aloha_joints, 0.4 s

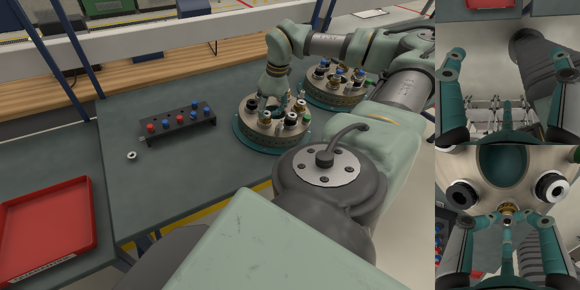R joints 71 104 -79 105 -118 98 4, 267 -604 123, 0 0 -100, -84 54 0, 24, tips 0 -20 145, 18 10 145, -18 10 145. L joints 118 34 -79 117 -103 128 -47, 355 128 364, 0 0 -100, 0 -100 0, 142, tips 0 82 147, 71 -41 147, -71 -41 147. Torso joints 417. Base. Head -53 49. Camera 70 -63 582, 40 -53 -75, -80 -60 0
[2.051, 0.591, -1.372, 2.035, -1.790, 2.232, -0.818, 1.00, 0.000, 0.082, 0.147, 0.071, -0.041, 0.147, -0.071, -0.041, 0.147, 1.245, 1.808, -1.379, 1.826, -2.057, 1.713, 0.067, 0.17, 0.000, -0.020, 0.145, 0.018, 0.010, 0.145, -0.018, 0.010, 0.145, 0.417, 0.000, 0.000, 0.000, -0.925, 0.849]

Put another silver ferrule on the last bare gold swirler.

[2.051, 0.586, -1.374, 2.029, -1.791, 2.233, -0.820, 1.00, 0.000, 0.082, 0.147, 0.071, -0.041, 0.147, -0.071, -0.041, 0.147, 1.225, 1.803, -1.396, 1.815, -2.038, 1.668, -0.051, 0.07, 0.000, 0.008, 0.129, -0.018, -0.012, 0.117, 0.016, -0.009, 0.119, 0.416, 0.000, 0.000, 0.000, -0.925, 0.849]
